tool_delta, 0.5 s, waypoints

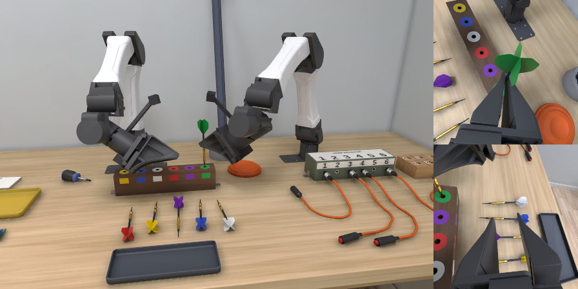R -107 289 730, 84 52 -18, 12 -48 -87, 33. L -40 298 839, -70 62 35, 45 1 89, 4. Camera 1213, 0 34 94, 100 1 0

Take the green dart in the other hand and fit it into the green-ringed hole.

R501500500500500499500 L484500511500501501496
